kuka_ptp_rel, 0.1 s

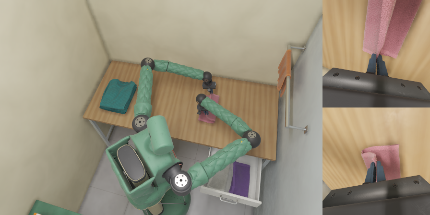R joints 91 5 -101 103 79 -92 56, 630 200 919, 18 -19 -97, -65 71 -26, 5. L joints 101 59 -113 103 93 -60 85, 801 356 919, 18 -19 -97, -65 71 -26, 5. Torso joints 665. Base. Camera -106 -579 2698, 21 50 -84, 85 -52 -10

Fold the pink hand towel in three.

R: PTP_REL {A1 -0.77, A2 -0.89, A3 -0.77, A4 -0.43, A5 -0.89, A6 -0.06, A7 0.87}
R: GRIP(6.8)
L: PTP_REL {A1 -1.16, A2 0.78, A3 0.05, A4 0.23, A5 -0.45, A6 1.43, A7 -0.75}
L: GRIP(6.9)
